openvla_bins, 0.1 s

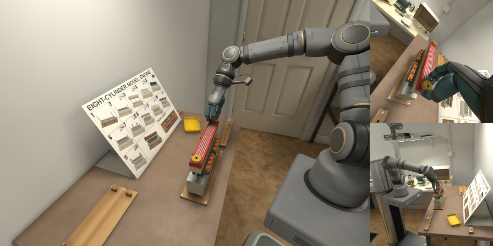R 107 -19 671, 0 84 55, -62 43 -65, 21, tips 14 22 104, 20 56 105, 6 56 104. Base. Camera 521, -1 -84 -54

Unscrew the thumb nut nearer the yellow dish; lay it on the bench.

128 128 128 128 90 103 19 128 128 128 128 128 128 128 128 128 128 128 128
